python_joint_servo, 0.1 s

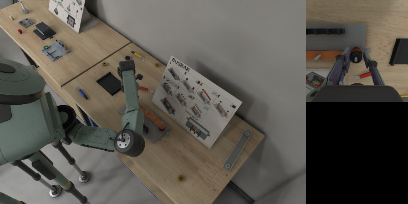R joints 54 109 -70 124 -63 95 55, 581 81 68, 1 0 -100, -33 94 -1, 37. Torso joints 579. Base. Camera 369 -636 1086, 25 52 -82, 90 -43 0
arm.servo_j([0.944, 1.907, -1.223, 2.156, -1.107, 1.659, 0.953])
arm.gripper.move(0.037)
torso.move(0.579)
base.move(0.000, 0.000, 0.000)

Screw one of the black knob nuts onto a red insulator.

arm.servo_j([0.985, 1.890, -1.192, 2.201, -1.092, 1.670, 0.960])
arm.gripper.move(0.035)
